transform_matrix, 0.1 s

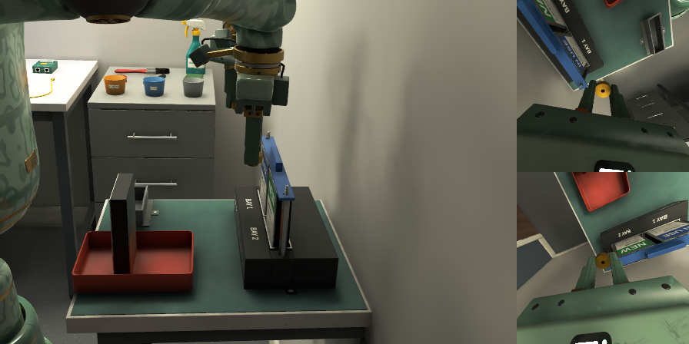R 502 -133 1054, -1 -1 -100, 17 99 -1, 25. L 499 121 1055, -1 1 -100, -77 64 1, 25. Base. Camera 417 -915 1356, 11 91 -39, 99 -10 5
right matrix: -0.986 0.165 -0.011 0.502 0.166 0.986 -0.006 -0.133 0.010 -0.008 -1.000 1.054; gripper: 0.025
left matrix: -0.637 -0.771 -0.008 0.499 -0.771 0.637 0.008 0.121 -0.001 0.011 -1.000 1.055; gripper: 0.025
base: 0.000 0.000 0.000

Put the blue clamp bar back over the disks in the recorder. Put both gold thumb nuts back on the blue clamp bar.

right matrix: -0.954 0.301 0.000 0.541 0.301 0.954 -0.008 -0.133 -0.002 -0.007 -1.000 1.057; gripper: 0.000
left matrix: -0.589 -0.808 -0.002 0.542 -0.808 0.588 0.013 0.121 -0.009 0.009 -1.000 1.054; gripper: 0.000
